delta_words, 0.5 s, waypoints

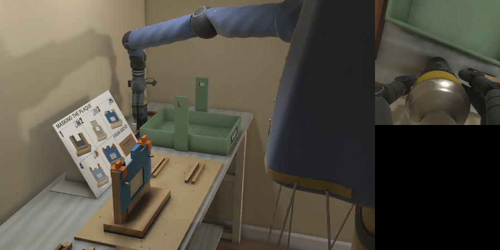R -225 750 2055, 0 100 0, -1 0 -100, 80, tips 0 -52 177, 15 50 178, -15 51 178. Camera 843, 0 37 93, 100 -1 0

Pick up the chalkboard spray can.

R up 1 tipaway 0 close 10t500505500i500495500m500495500
